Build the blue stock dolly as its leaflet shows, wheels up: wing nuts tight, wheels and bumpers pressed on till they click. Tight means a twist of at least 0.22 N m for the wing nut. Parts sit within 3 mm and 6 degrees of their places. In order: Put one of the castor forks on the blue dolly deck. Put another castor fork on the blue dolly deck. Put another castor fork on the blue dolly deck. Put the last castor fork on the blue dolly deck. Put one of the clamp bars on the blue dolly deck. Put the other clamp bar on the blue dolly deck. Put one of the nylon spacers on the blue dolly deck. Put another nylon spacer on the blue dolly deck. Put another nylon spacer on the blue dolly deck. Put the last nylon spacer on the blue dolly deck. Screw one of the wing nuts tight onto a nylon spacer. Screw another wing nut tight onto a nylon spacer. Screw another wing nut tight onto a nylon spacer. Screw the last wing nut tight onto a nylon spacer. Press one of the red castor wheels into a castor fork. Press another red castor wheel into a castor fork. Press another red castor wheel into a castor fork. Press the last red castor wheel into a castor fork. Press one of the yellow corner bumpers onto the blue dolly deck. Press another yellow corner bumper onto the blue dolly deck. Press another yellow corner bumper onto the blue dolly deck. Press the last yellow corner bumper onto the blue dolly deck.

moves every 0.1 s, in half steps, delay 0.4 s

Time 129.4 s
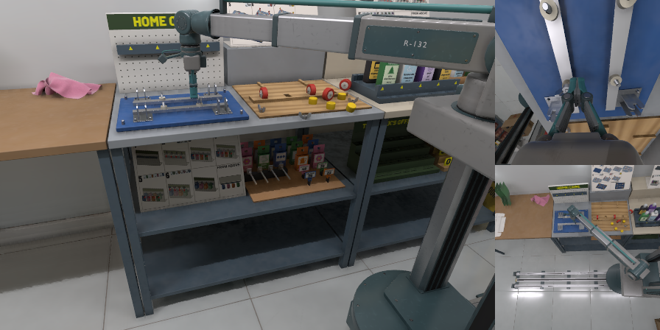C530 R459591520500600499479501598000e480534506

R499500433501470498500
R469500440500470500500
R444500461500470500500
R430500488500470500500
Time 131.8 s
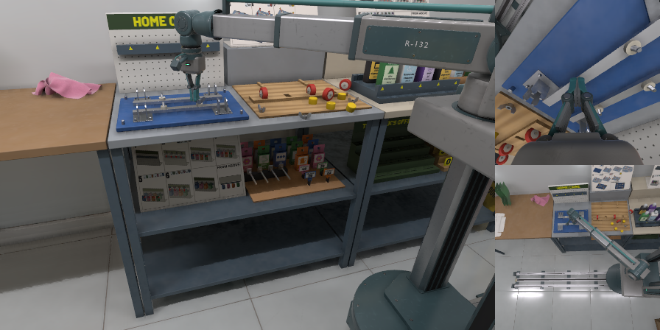C530 R459590512500600500406500534000e482533498

R565500495500472500500
R558500465500472500500
R536500442500470500500
R506500431500470500500
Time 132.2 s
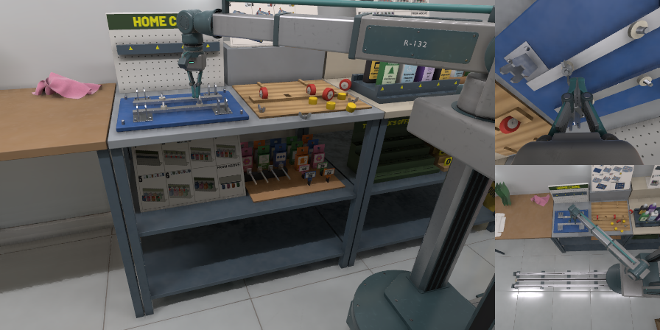C530 R461590521500600500401500517000e481533508

R487496436500474500500
R483486456500482500500
R485480483500492500540
R484482513500498500540
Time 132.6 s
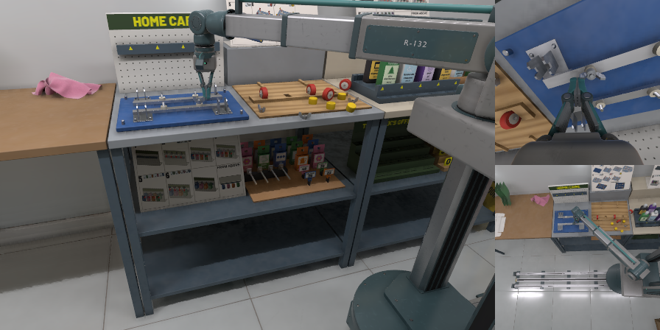C530 R470590516500600500400500500000e491534504

R480488532500500500540
R478496538500500500540
R481500531500500500533
R488504519
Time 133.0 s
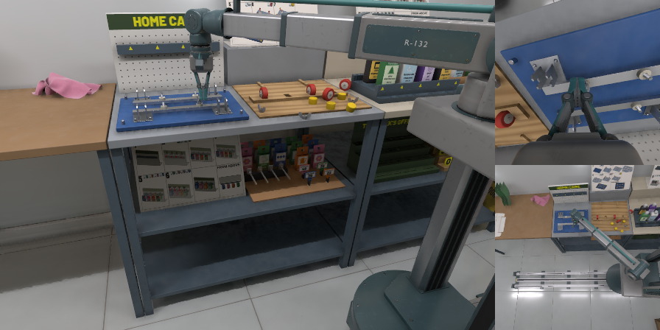C530 R468588510500600500400500491000e490532497

R494506508
hold
hold
hold
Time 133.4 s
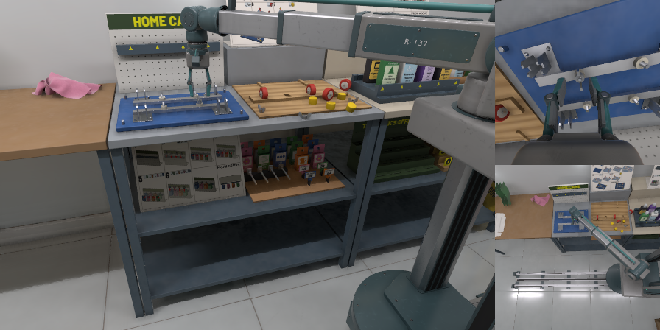C530 R464588515500600500400500491046e486531502

R500496500
R500492500
R500490500
R501490498
hold
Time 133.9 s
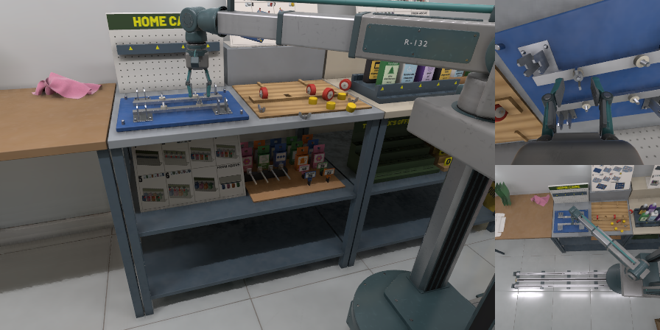C530 R464588516500600500400500491046e485532503

R500496500
R500498500
hold
hold
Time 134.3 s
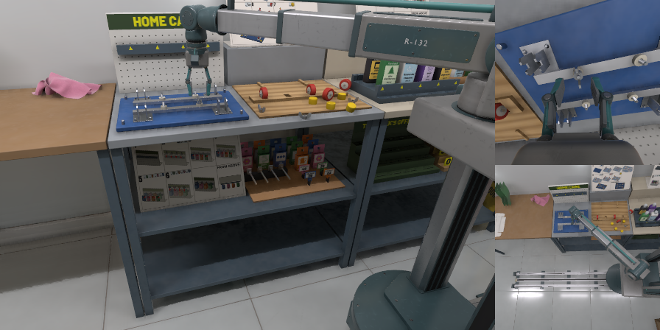C530 R464587516500600500400500491046e485530503

R498514496
R496528492
R496538492
R498538496
R501528498
R500516500
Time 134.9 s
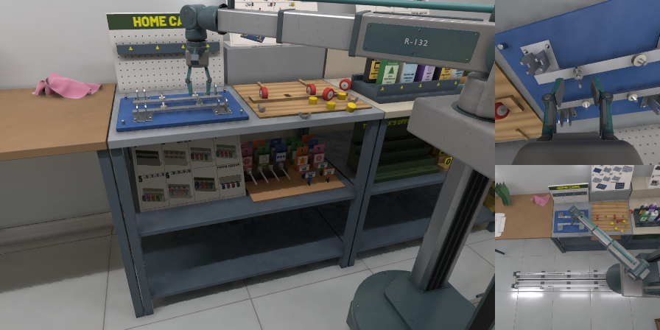C530 R464587516500600500400500491046e485530503

R500506500
R500502500500500500460
R500500500500500500460
R500500500500500500460
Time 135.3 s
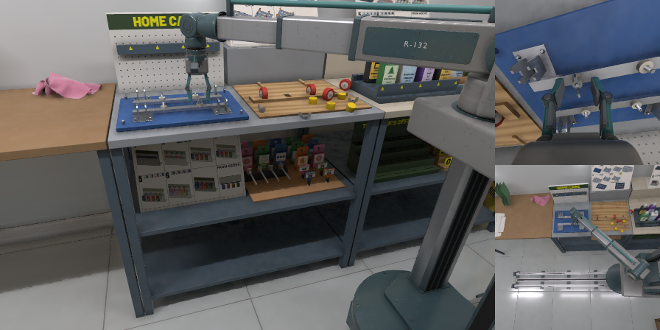C530 R463593515500600500400500491046e485536502

R500500500500500500460
R500500500500500500469
hold
hold
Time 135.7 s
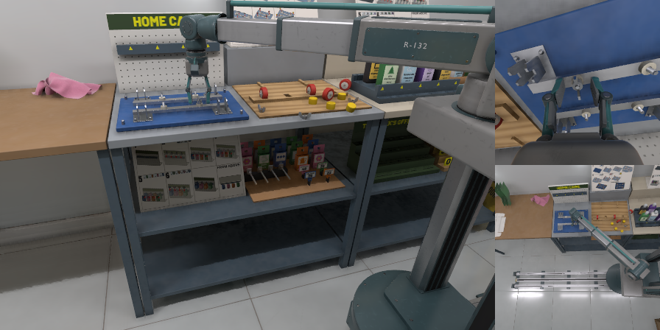C530 R463593514500600500400500491042e485536502

hold
hold
hold
R500500500500550500500
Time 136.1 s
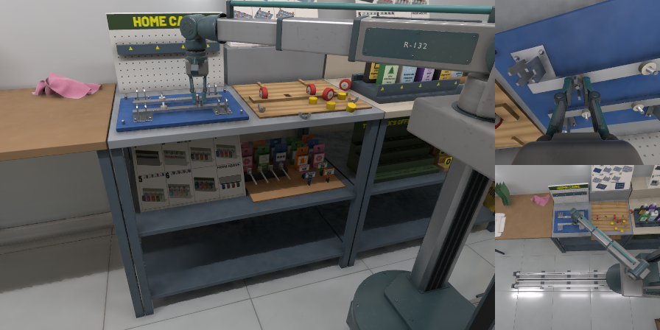C530 R463593514500600500400500491017e485536502

R500500500500598500500
R500500500500626500500
R500500500500626500500
R500500500500620500500
R500500500500616500500
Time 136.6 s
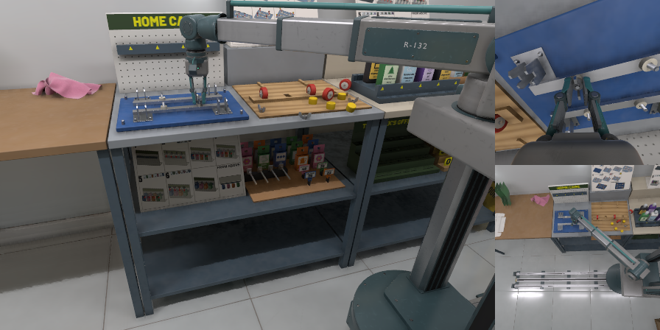C530 R463593514500600500400500504017e485536502

R500500500500616500500
R500500500500616500500
R501500498500616500500
R501500498500616500500
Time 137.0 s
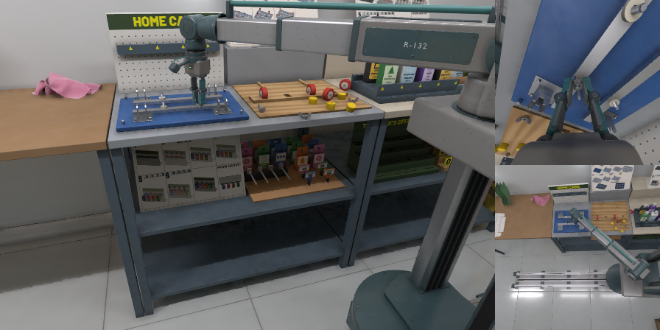C530 R463593515500600500427500568017e485536502

R501500498500616500500
R501500498500614500500
R501500498499594502500
R501500498499570502500
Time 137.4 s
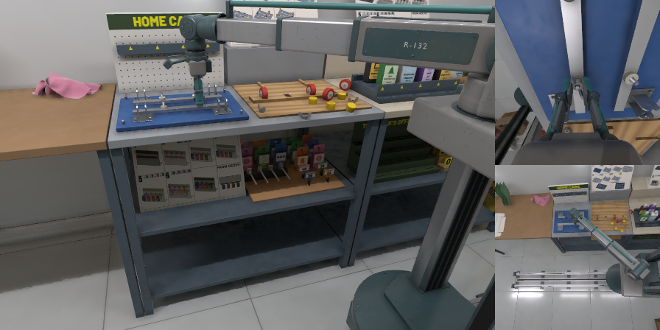C530 R463594515500600500484500599016e485536502

R500500500500480500500
hold
hold
hold
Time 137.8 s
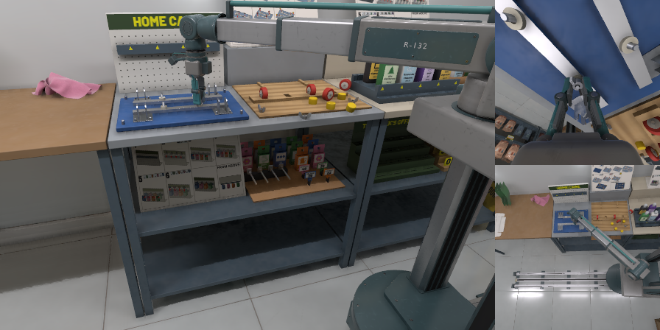C530 R463594515500600501542500591016e485536502

hold
R500500500500496500522
hold
hold
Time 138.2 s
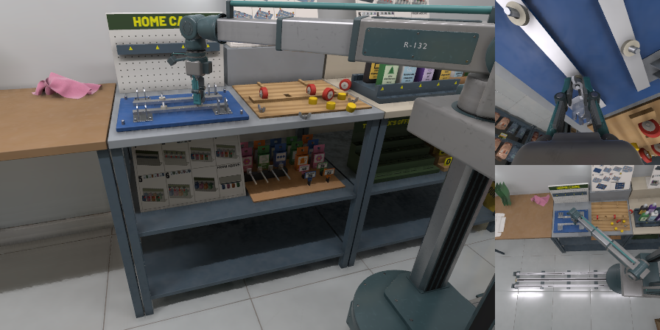C530 R463594515500600500531500595016e485536502

hold
hold
hold
hold
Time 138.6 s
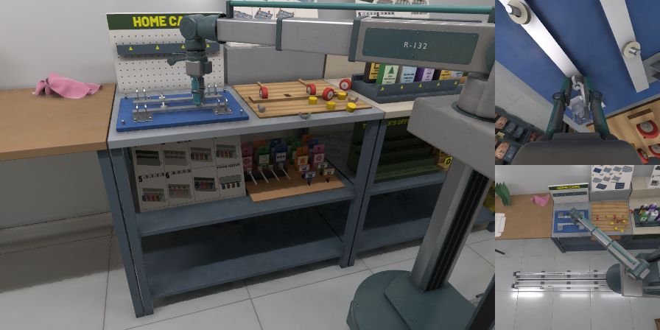C530 R463594515500600500529500596027e485536502

hold
R503474500500502500500
R513450500500506500496
R557432502500522500500
R604436503500538500500
R644456504500552500500
R664478505500560500500
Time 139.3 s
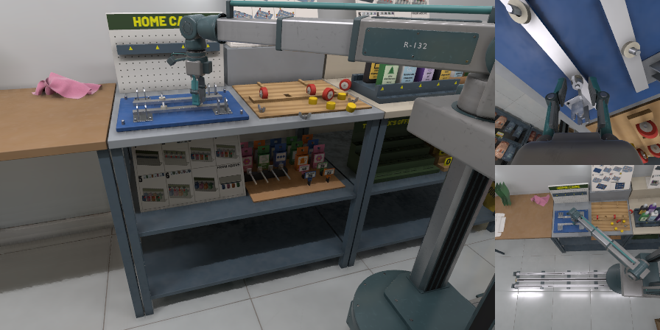C530 R463593515500600500529500596038e485536502

R673498503500562500500
R672510505500562500500
R657528504500560500500
R634546504498554499500
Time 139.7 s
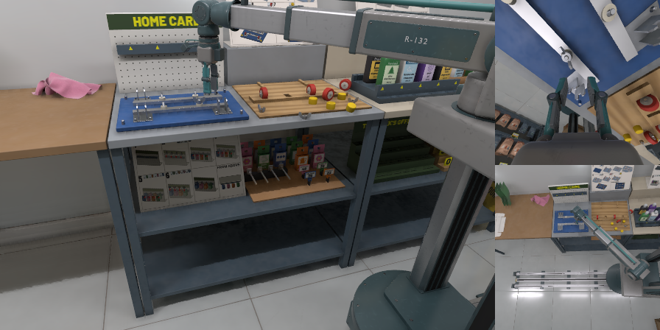C530 R477582515500600500546500589034e498527501

R590554502498538499500
R549554503498522499500
R517538501501510498500
R504524501
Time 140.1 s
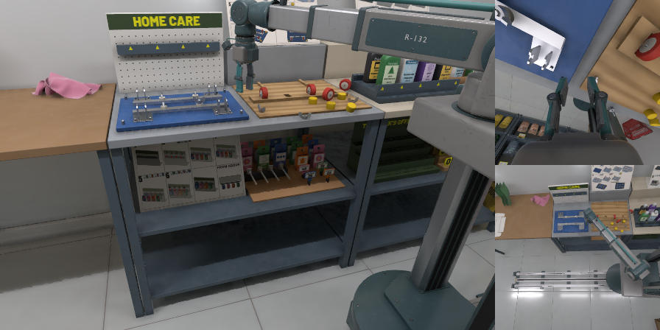C530 R505583516500600500574500567034e525528500

hold
R500504500
hold
hold
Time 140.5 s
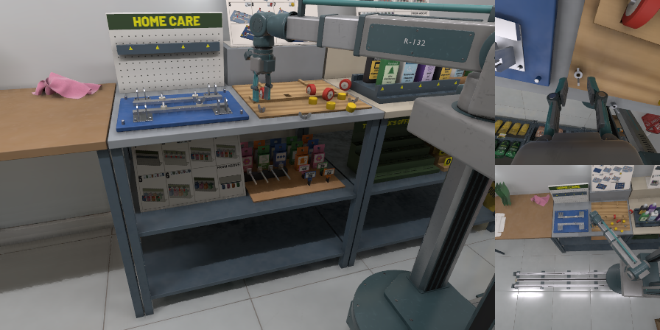C530 R517592517500600500585500553034e536535500

hold
R500516500
R500532500
R500542500
R500540500
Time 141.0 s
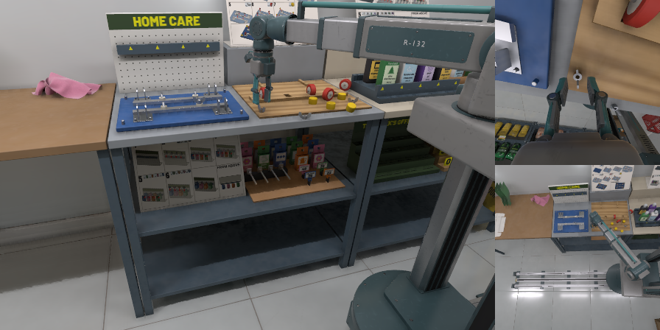C530 R517593517500600500585500553034e536536500

R501530498
R500518500
hold
R500504500
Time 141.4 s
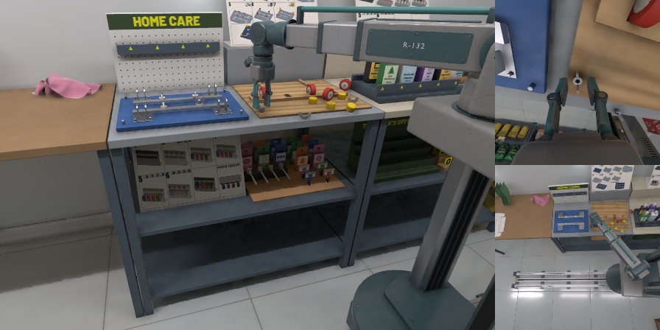C530 R517598517500600500585500553034e536539500

hold
R500500500499500502466
R500500500
hold
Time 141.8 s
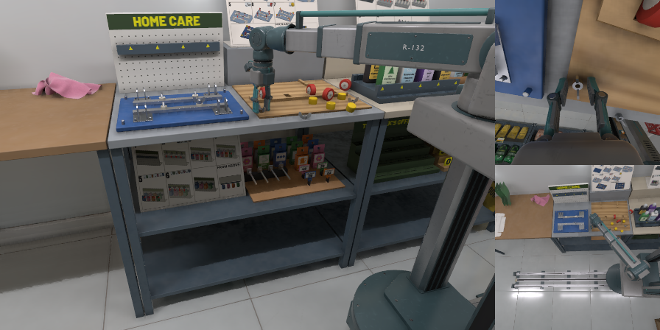C530 R517601517500600500585500553034e536543500

hold
hold
hold
hold
hold
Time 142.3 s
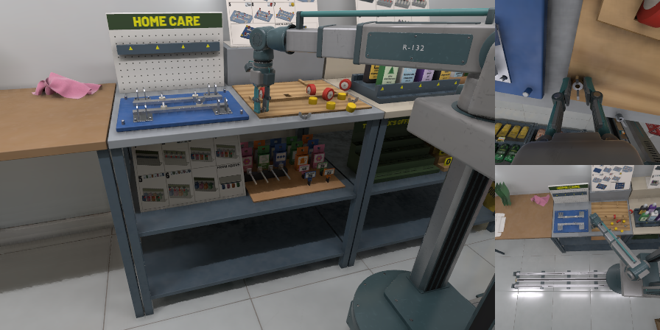C530 R517601517500600500585500553018e536543500

R500474500500490500500
R496446502500478500500
R471412511500456500500
R439396523500438500500
R398412537501424498500
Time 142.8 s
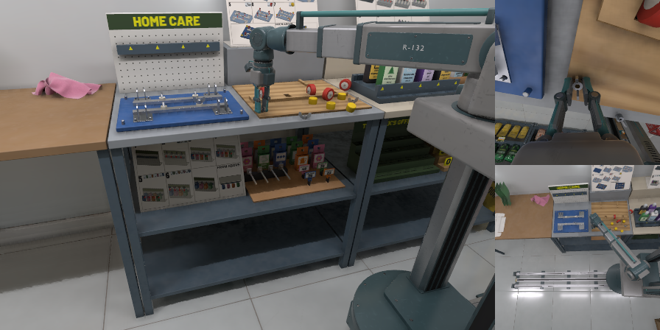C530 R517601517500600500585500553017e536543500

R366440547501418498500
R346468554500414500500
R337486558500414500500
R337496558499414502500
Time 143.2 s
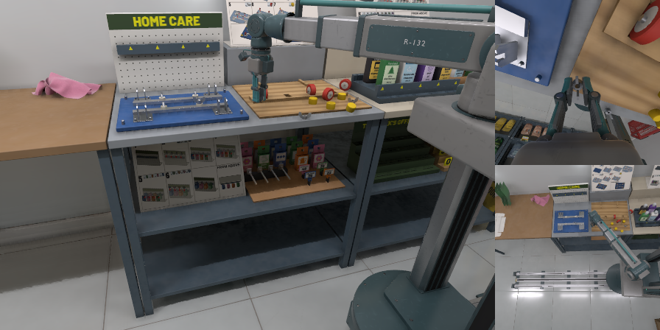C530 R513590518499600500572501569017e532533502

R339502556500416500500
R348510554500422500500
R365516549502430501500
R402526535500450503500
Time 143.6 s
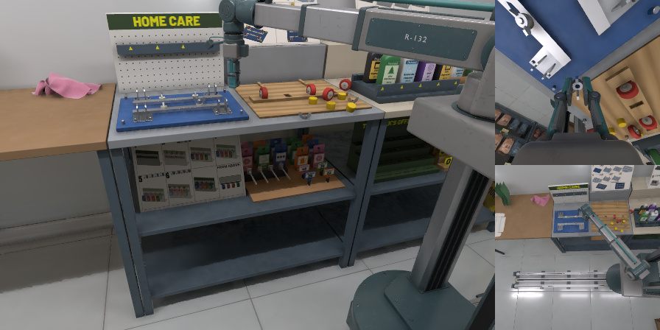C530 R490582526500600500532500595017e509526511

R443532521500470503500
R473528509
R490518503
R497508500500498500500
